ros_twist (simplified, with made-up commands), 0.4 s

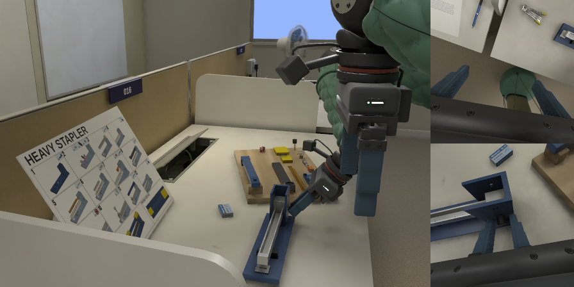R 637 -87 51, 63 -8 -77, -13 -99 0, 26. L 589 372 309, 0 0 -100, 0 -100 0, 110. Camera 678 847 500, 16 -94 -30, -99 -16 0

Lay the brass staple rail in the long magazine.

right_twist: {linear: {x: -0.048, y: -0.127, z: 0.099}, angular: {x: 0.18, y: 0.22, z: -0.46}}
right_gripper: {position: 0.023}
left_twist: {linear: {x: -0.001, y: -0.001, z: 0.001}, angular: {x: 0.00, y: 0.00, z: 0.00}}
left_gripper: {position: 0.110}
